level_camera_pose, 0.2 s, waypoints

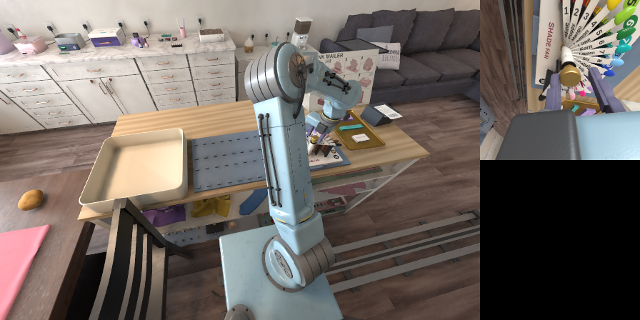R 322 472 484, -1 100 0, -63 0 78, 40. Camera 608, 0 78 62, 100 0 0
R581618371499600500437500578040

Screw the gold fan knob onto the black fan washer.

R583618373500600500406500533040
